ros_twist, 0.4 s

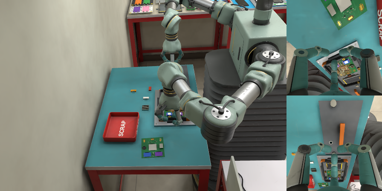R 390 -122 95, 0 0 -100, -87 49 0, 17, tips 0 -16 133, 14 9 133, -14 9 132. L 402 263 61, 0 0 -100, 100 1 0, 29, tips 0 22 133, 19 -11 132, -20 -11 133. Base. Camera 403 1055 825, 10 -78 -62, -99 -6 -9

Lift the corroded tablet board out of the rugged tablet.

right_twist: {linear: {x: 0.000, y: -0.001, z: 0.000}, angular: {x: 0.00, y: 0.00, z: 0.00}}
right_gripper: {position: 0.017}
right_thumb: {thumb_x: 0.000, thumb_y: 0.000, thumb_z: 0.000}
right_index: {index_x: 0.000, index_y: 0.000, index_z: 0.000}
right_middle: {middle_x: 0.000, middle_y: 0.000, middle_z: 0.000}
left_twist: {linear: {x: -0.095, y: -0.211, z: 0.009}, angular: {x: 0.00, y: 0.00, z: 0.00}}
left_gripper: {position: 0.029}
left_thumb: {thumb_x: 0.000, thumb_y: 0.000, thumb_z: 0.000}
left_index: {index_x: 0.000, index_y: 0.000, index_z: 0.000}
left_middle: {middle_x: 0.000, middle_y: 0.000, middle_z: 0.000}
cmd_vel: {linear: {x: 0.000, y: 0.000}, angular: {z: 0.000}}
